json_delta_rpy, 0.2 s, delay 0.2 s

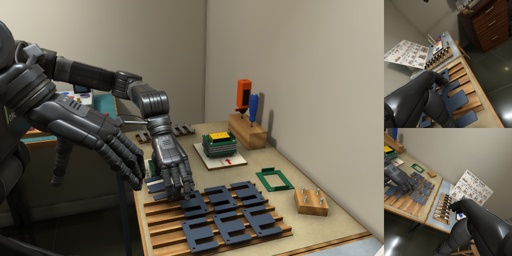R 356 -381 275, 0 0 -100, 100 0 0, 96, tips 15 -12 123, 21 106 124, 4 106 125, -13 107 122, -28 104 102. L 461 -143 71, 3 -8 -100, -31 95 -9, 91, tips 15 24 117, 21 -82 126, 3 -82 126, -13 -117 116, -28 -113 96. Base. Camera 455 -765 529, 10 90 -42, 99 -11 0

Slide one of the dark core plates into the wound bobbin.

{"left": {"position": {"x": 0.5, "y": 24.2, "z": 12.1}, "rotation": {"roll": 0.1, "pitch": 0.6, "yaw": 8.0}, "grip": 0.80}}
